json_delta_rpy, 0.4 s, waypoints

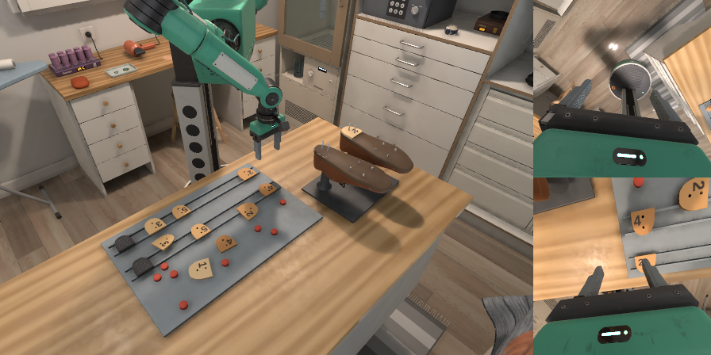R 266 -474 114, 0 0 -100, -65 -76 0, 72. L 416 184 371, 0 0 -100, 0 -100 0, 110. Base. Camera 375 -1391 797, -9 75 -65, 99 12 0

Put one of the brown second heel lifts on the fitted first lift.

{"right": {"position": {"x": -64.7, "y": -19.4, "z": -51.3}, "rotation": {"roll": -0.2, "pitch": 0.3, "yaw": 0.0}}, "left": {"position": {"x": 0.2, "y": -0.1, "z": -0.1}}}
